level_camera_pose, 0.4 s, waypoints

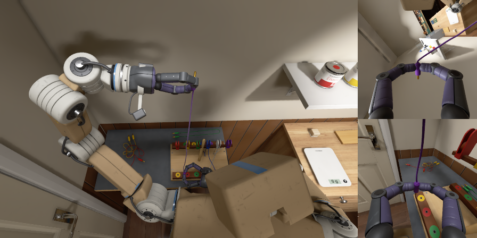R 22 859 284, -92 29 28, 29 0 96, 5, tips 0 -12 128, 0 9 129. L 43 295 296, 98 17 3, -16 85 49, 4, tips 0 12 129, 0 -9 129. Base. Camera 1012, 0 82 57, 100 0 0
R505715321408529528529500596005t500500500i500500500 L511574324598517503484585549004t500500500i500500500 B500500500

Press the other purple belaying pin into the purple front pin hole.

R531719326411531533534499594000t500516488i500475480 L542591334594512533473586544000t500483489i500527479
